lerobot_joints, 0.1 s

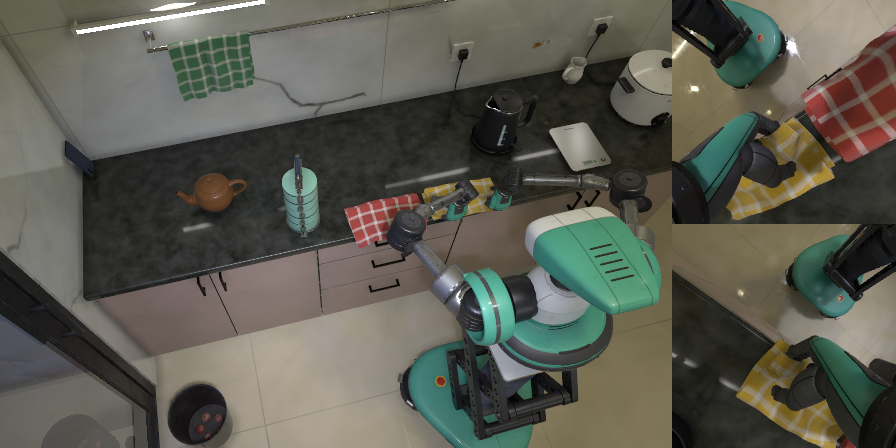R joints 90 37 -104 96 72 -68 -115, 542 -133 890, 76 -1 -65, -65 1 -76, 23, tips 15 28 125, 23 65 125, 6 66 125, -10 40 66, -21 39 60. L joints 93 25 -109 90 75 -65 -109, 545 62 891, 77 -1 -63, 63 -1 77, 22, tips 15 -28 124, 23 -65 125, 7 -66 125, -10 -41 66, -21 -39 59. Torso joints 298. Base. Camera -394 699 2518, 50 -13 -85, -25 -97 -1
{"right_j1.pos": 89.6, "right_j2.pos": 37.3, "right_j3.pos": -104.2, "right_j4.pos": 96.1, "right_j5.pos": 72.3, "right_j6.pos": -67.6, "right_j7.pos": -115.3, "right_grip.pos": 24, "right_thumb_x.pos": 15.2, "right_thumb_y.pos": 27.8, "right_thumb_z.pos": 124.6, "right_index_x.pos": 23.5, "right_index_y.pos": 65.4, "right_index_z.pos": 125.3, "right_middle_x.pos": 6.4, "right_middle_y.pos": 65.7, "right_middle_z.pos": 125.3, "right_ring_x.pos": -9.7, "right_ring_y.pos": 40.5, "right_ring_z.pos": 66.5, "right_little_x.pos": -21.2, "right_little_y.pos": 39.2, "right_little_z.pos": 59.6, "left_j1.pos": 93.2, "left_j2.pos": 24.8, "left_j3.pos": -109.0, "left_j4.pos": 90.5, "left_j5.pos": 75.1, "left_j6.pos": -65.5, "left_j7.pos": -109.3, "left_grip.pos": 23, "left_thumb_x.pos": 14.9, "left_thumb_y.pos": -28.2, "left_thumb_z.pos": 124.1, "left_index_x.pos": 23.4, "left_index_y.pos": -65.3, "left_index_z.pos": 124.9, "left_middle_x.pos": 6.6, "left_middle_y.pos": -65.9, "left_middle_z.pos": 125.1, "left_ring_x.pos": -9.8, "left_ring_y.pos": -40.7, "left_ring_z.pos": 65.9, "left_little_x.pos": -21.2, "left_little_y.pos": -39.2, "left_little_z.pos": 59.5, "t1.pos": 297.9, "forward.pos": 0.0, "left.pos": 0.0, "turn_left.pos": 0.0}

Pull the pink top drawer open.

{"right_j1.pos": 89.6, "right_j2.pos": 37.9, "right_j3.pos": -104.3, "right_j4.pos": 97.1, "right_j5.pos": 72.0, "right_j6.pos": -67.6, "right_j7.pos": -114.9, "right_grip.pos": 24, "right_thumb_x.pos": 15.1, "right_thumb_y.pos": 27.6, "right_thumb_z.pos": 123.8, "right_index_x.pos": 23.6, "right_index_y.pos": 66.1, "right_index_z.pos": 125.3, "right_middle_x.pos": 6.4, "right_middle_y.pos": 65.9, "right_middle_z.pos": 125.4, "right_ring_x.pos": -9.7, "right_ring_y.pos": 40.5, "right_ring_z.pos": 66.5, "right_little_x.pos": -21.0, "right_little_y.pos": 39.2, "right_little_z.pos": 59.7, "left_j1.pos": 93.3, "left_j2.pos": 25.3, "left_j3.pos": -109.1, "left_j4.pos": 91.5, "left_j5.pos": 74.8, "left_j6.pos": -65.5, "left_j7.pos": -108.7, "left_grip.pos": 24, "left_thumb_x.pos": 14.6, "left_thumb_y.pos": -28.2, "left_thumb_z.pos": 124.5, "left_index_x.pos": 23.6, "left_index_y.pos": -65.8, "left_index_z.pos": 125.1, "left_middle_x.pos": 6.5, "left_middle_y.pos": -66.0, "left_middle_z.pos": 125.3, "left_ring_x.pos": -9.9, "left_ring_y.pos": -40.7, "left_ring_z.pos": 65.3, "left_little_x.pos": -20.7, "left_little_y.pos": -39.2, "left_little_z.pos": 58.7, "t1.pos": 297.9, "forward.pos": 0.0, "left.pos": 0.0, "turn_left.pos": 0.0}
